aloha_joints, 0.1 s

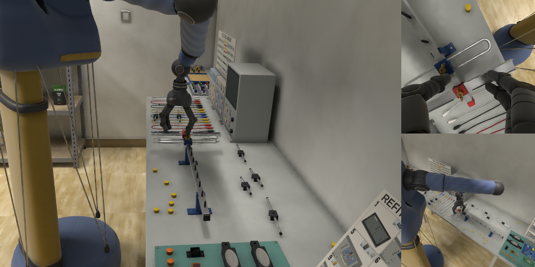R joints 36 86 -73 135 -65 -27 21, 341 -477 122, -2 0 -100, -36 93 1, 77, tips 0 -49 176, 15 50 178, -15 50 178. Torso joints 901. Base. Camera -588 -1599 676, 64 67 -37, 74 -67 6
[0.623, 1.509, -1.266, 2.348, -1.135, -0.463, 0.359, 0.50, 0.000, -0.049, 0.176, 0.015, 0.050, 0.178, -0.015, 0.050, 0.178, 0.901, 0.000, 0.000, 0.000]

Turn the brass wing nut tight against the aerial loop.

[0.625, 1.512, -1.262, 2.336, -1.132, -0.455, 0.344, 0.55, 0.000, -0.055, 0.176, 0.015, 0.051, 0.178, -0.015, 0.050, 0.178, 0.901, 0.000, 0.000, 0.000]
